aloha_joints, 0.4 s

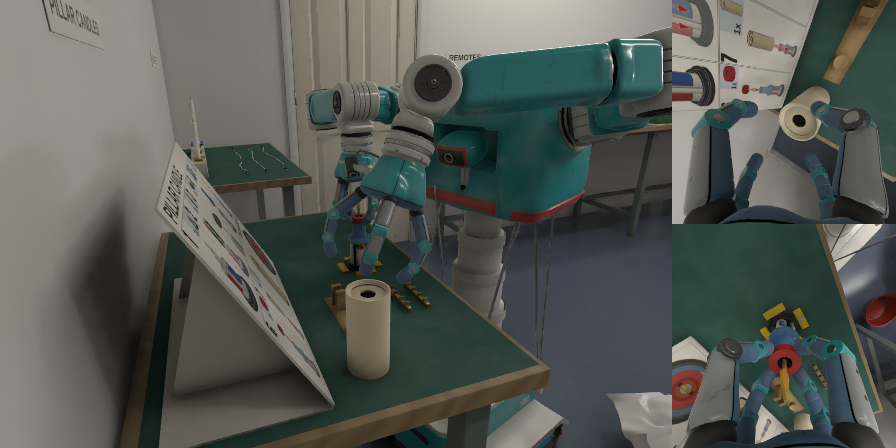R joints 96 13 -65 68 88 -96 -15, 475 50 108, 0 1 -100, 4 100 1, 33, tips 0 -24 121, 24 0 122, 0 23 122, -21 0 122. L joints 98 59 -87 78 -93 66 -91, 653 294 154, 45 1 -89, -61 -73 -32, 78, tips 0 46 123, 45 0 123, 0 -45 123, -45 0 123. Torso joints 344. Camera 941 646 366, -54 -77 -34, -82 58 -3
[1.717, 1.036, -1.517, 1.360, -1.615, 1.152, -1.591, 0.62, 0.000, 0.046, 0.123, 0.045, 0.000, 0.123, 0.000, -0.045, 0.123, -0.045, 0.000, 0.123, 1.676, 0.233, -1.141, 1.182, 1.537, -1.684, -0.257, 0.26, 0.000, -0.024, 0.121, 0.024, 0.000, 0.122, 0.000, 0.023, 0.122, -0.021, 0.000, 0.122, 0.344]

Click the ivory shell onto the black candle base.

[1.714, 1.035, -1.518, 1.362, -1.620, 1.147, -1.588, 0.62, 0.000, 0.046, 0.123, 0.046, 0.000, 0.123, 0.000, -0.046, 0.123, -0.045, 0.000, 0.123, 1.718, 0.239, -1.110, 1.166, 1.562, -1.726, -0.262, 0.36, 0.000, -0.029, 0.122, 0.029, 0.000, 0.122, 0.000, 0.030, 0.123, -0.030, 0.000, 0.123, 0.344]
